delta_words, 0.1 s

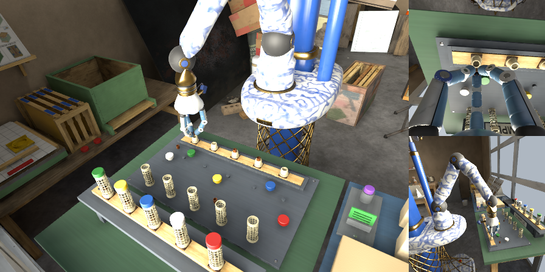R -84 506 702, 0 100 1, 48 1 -88, 7, tips 0 -12 146, 10 5 147, -10 5 147. Base. Camera 566, -5 60 80, 100 9 0

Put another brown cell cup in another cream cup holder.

R right 2 down 5 away 5 close 7t500505498i493496496m507496496 B500500500
